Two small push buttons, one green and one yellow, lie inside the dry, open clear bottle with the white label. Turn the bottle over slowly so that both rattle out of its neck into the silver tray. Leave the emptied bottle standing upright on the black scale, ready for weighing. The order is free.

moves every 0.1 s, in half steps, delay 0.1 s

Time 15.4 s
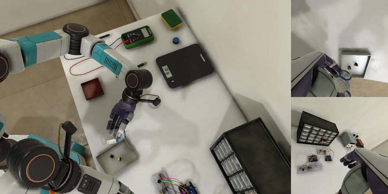C565 R475660265500600500593500463093t515490622i521603619m504605623r487605619l472601598e411625203 L472725318465521409520406471041t515484622i521429623m504427623r488427619l472432608e428698402

L557490573504502463500
L558490575504502463500
L561490579506502464500
L563490579505502465500
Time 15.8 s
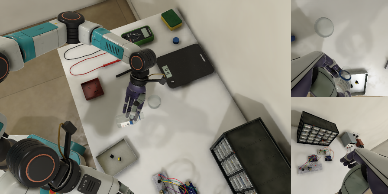C565 R475660265500600500593500463093t515490622i521603619m504605623r487605619l472601598e411625202 L486723334471532410493405469041t515484622i521429623m504427623r488427619l472432608e425690409

L562492581503502465500
L562492581504502463500t501491499
L562492581506502464500
L562490581505502465500t501490499m501503500
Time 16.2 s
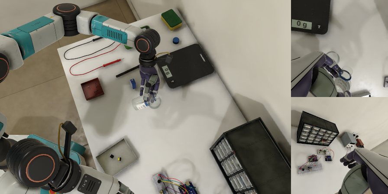C565 R475660265500600500593500463093t515490622i521603619m504605623r487605619l472601598e411625203 L500722352479542412466412466041t515484622i521429623m504427623r488427619l472432608e423685414

L561490579503502465500
L559492578504502463500t501489498i499507499
L559492578504502463500
L558494575504502463500
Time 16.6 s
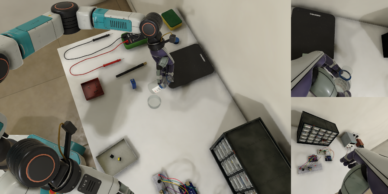C565 R475660265500600500593500463093t515490622i521603619m504605623r487605619l472601598e411625203 L514720370490549413443426465041t515484622i521428623m505427623r488427619l472432608e422683415

L556494570504502463500t501490499
L551496566504500463500
L548498563506500464500
R497498501 L543498558506502464500
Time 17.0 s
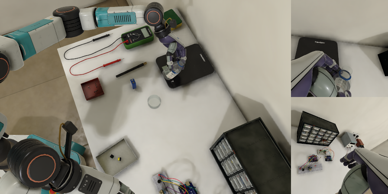C565 R475660265500600500593500463093t515490622i521603619m504605623r487605619l472601598e411625203 L527720386503552415424446464041t516484623i521428623m505427623r488427619l472432608e423686413

L541500553504502463500
L538504544504502463500
L533504537504502463500
R498498499 L524504531504502463500
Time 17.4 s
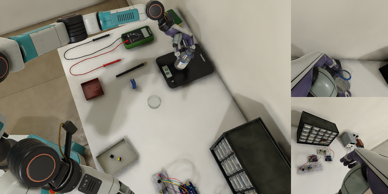C565 R475660265500600500593500463093t515490622i521603619m504605623r487605619l472601598e411625203 L537720397517552416412470464041t516484623i521428623m505427623r488427619l472432608e427691409

L517508526504502463500
L512512518505502465500
L506516511505502467500
L500520506502502479500
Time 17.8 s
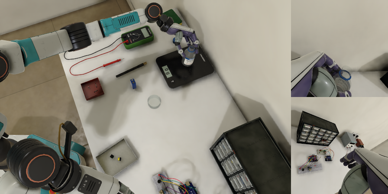C565 R475660265500600500593500463093t515490622i521603619m504605623r487605619l472601598e411625202 L541722402529549418406496465041t516484623i521428623m505427623r488427619l472432608e429696403

L499526502
L500524500t500491499
L498520499t500493499i500506500m500503499
L498512499
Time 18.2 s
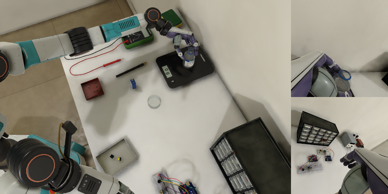C565 R475660265500600500593500463093t515490622i521603619m504605623r487605619l472601598e411625203 L541728403531547418406502466041t516484623i521428623m505427623r488427619l472432608e430699399

L500508500
Lt500492499
hold
R497498501
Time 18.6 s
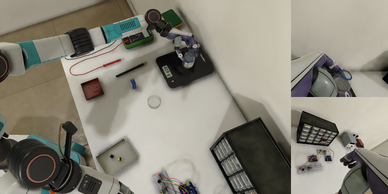C565 R475660265500600500593500463093t515490622i521603619m504605623r487605619l472601598e411625203 L541729403531547417406502466041t516484623i521428624m504427623r488427619l472432608e431699399

hold
hold
hold
Lt500496500i500503500m500501500
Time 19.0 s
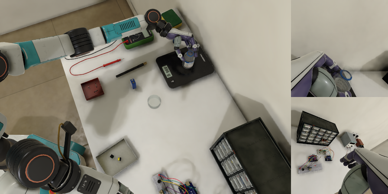C565 R475660265500600500593500463093t515490622i521603619m504605623r487605619l472601598e411625203 L541729403531547418406502466041t516484623i521428624m504427623r488427619l472432608e431699399

Lt501500500i500501500m500501500
Lt500501500i500499500m500499500r500499500l500499500
L498500499
Lt500501500i500499500m500498500r500498500l500498500
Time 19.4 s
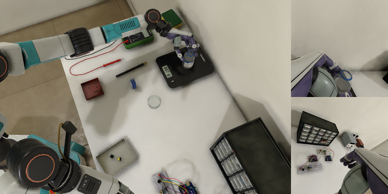C565 R475660265500600500593500463093t515490622i521603619m504605623r487605619l472601598e411625203 L541729403531547418406502466044t516486623i521428624m504426623r487426619l472432608e431699399

Li500498500m500498500r500498500l500498500
Lt500505500i500494499m500495500r500495500l500495500
Lt499506499i500490499m500493500r500491500l501491499
L500498500t499508499i500488499m500490500r500489500l501487498
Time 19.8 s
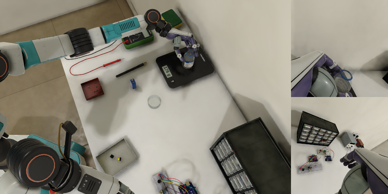C565 R475660265500600500593500463093t515490622i521603619m504605623r487605619l472601598e411625203 L541729403531547418406502466050t516489623i521423624m504422623r487423619l472428608e431699399

Li500491499m500492499r500491500l500487498
Lt500502500m500495500l500491498
Lt500499500l499494498
L496496511t500502500i500496500m500495500r500496500l500494498
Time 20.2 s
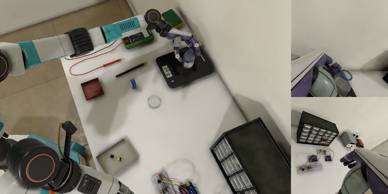C565 R475660265500600500593500463093t515490622i521603619m504605623r487605619l472601598e411625203 L541729403531547418406502466066t515494622i521413623m504413623r487412619l473414605e431699399

L489492528t500506500i500493499m500492500r500493500l500492497
L482484544t500510500i500491498m500490500r500493500l500492497
L479476552t500511500i500490498m500489500r500489500l500492496
L478464554t500511500i500490497m500489500r500488500l499492496
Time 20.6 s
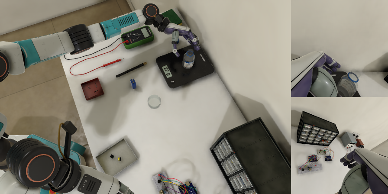C565 R475660265500600500593500463093t515490622i521603619m504605623r487605619l472601598e411625203 L538727410531547418406502466081t515501622i521405622m504405623r487405619l472405602e431697401

L478448554
L480436550r500496500
L480426544r500499500
L487438527
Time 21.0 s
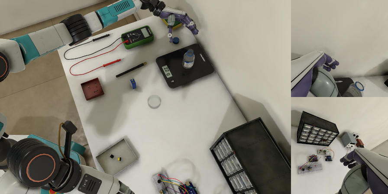C565 R475660265500600500593500463093t515490622i521603619m504605623r487605619l472601598e411625203 L534715422531547418406502465093t515510622i521397619m504396623r487395619l471399599e429690407

L497472507
hold
hold
L500498500
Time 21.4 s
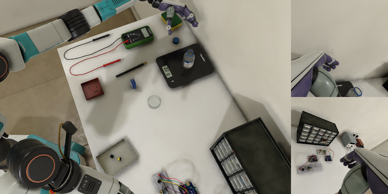C565 R475660265500600500593500463093t515490622i521603619m504605623r487605619l472601598e411625202 L533709424531547418406502466093t515510622i521397619m504395623r487394619l471399599e428687409

hold
hold
R499500502 L497500503
hold
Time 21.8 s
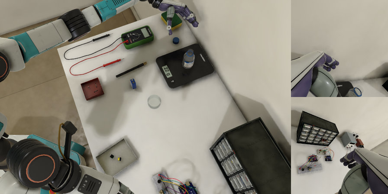C565 R475660265500600500593500463093t515490622i521603619m504605623r487605619l472601598e411625202 L533709424531547418406502466093t515510622i521397619m504395623r487394619l471399599e429687409

hold
hold
hold
hold
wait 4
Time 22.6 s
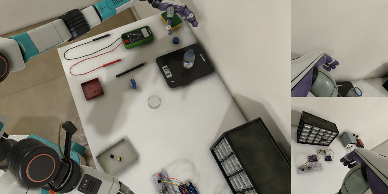C565 R475660265500600500593500463093t515490622i521603619m504605623r487605619l472601598e411625203 L533709424531547418406502466093t515510622i521397619m504395623r487394619l471399599e429687409

hold
hold
L500498500
L500500500
hold
L497498501
hold
hold
R496498499 L501500498
hold
hold
hold
hold
R500500500
hold
hold
hold
hold
hold
hold
hold
hold
L500498500
L501498498
L501498498
hold
hold
hold
hold
hold
hold
hold
hold
hold
hold
hold
hold
hold
hold
hold
R497498503
L497500501
L499500502
hold
hold
hold
hold
L501498498
hold
R498498499
hold
hold
hold
hold
hold
hold
hold
hold
hold
hold
hold
hold
hold
R500500500 L500500500
R501500498 L502500496
hold
hold
hold
hold
L497498503
hold
hold
hold
hold
hold
hold
hold
hold
hold
hold
R500498500 L500498500
L499500502
hold
hold
hold
hold
hold
L501498498
hold
hold
hold
R500500500
hold
hold
hold
hold
hold
hold
hold
hold
L501500498
L502500496
R498498499
hold
hold
hold
L497498503
hold
hold
hold
hold
hold
hold
hold
hold
L498498499
hold
L499500502
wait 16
L498498499
done
